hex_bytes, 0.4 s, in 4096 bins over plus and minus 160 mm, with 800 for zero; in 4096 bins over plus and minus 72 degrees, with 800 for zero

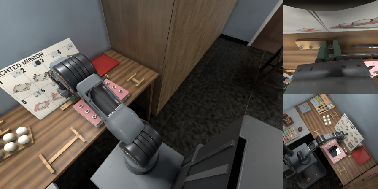R -426 643 471, 1 100 -1, 49 1 87, 17. Base. Head -55 53. Camera 1454, 0 80 61, 100 0 0

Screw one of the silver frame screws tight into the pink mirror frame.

8027FF804800800800FEF800800800800800
